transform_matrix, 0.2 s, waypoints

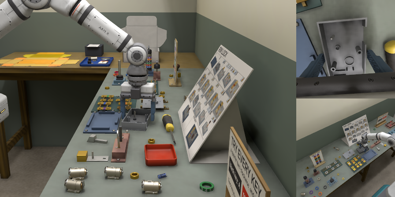R 703 0 24, 0 0 -100, 99 -17 0, 94. Base. Camera 746 -1185 452, -1 96 -29, 100 1 0
matrix: 0.166 0.986 0.003 0.703 0.986 -0.166 0.003 0.000 0.004 0.002 -1.000 0.024; gripper: 0.094
base: 0.000 0.000 0.000

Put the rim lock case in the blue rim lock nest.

matrix: 0.166 0.986 0.003 0.703 0.986 -0.166 0.003 0.000 0.004 0.003 -1.000 0.024; gripper: 0.054
